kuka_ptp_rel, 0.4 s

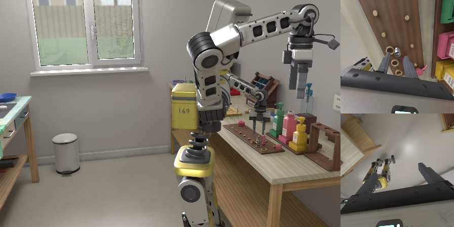R joints 8 136 17 96 141 -105 17, 302 -354 1331, 0 0 -100, 0 -100 0, 110. L joints 66 97 -88 124 -100 70 -66, 280 406 927, 0 0 -100, 100 -8 0, 36. Torso joints 474. Base. Camera 105 -1325 1534, -18 94 -28, 98 18 -1

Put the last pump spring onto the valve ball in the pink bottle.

R: PTP_REL {A1 -0.13, A2 0.07, A3 0.05, A4 -0.08, A5 0.03, A6 0.03, A7 -0.01}
L: PTP_REL {A1 -1.05, A2 -0.94, A3 -0.97, A4 -0.70, A5 -1.23, A6 -1.63, A7 0.58}
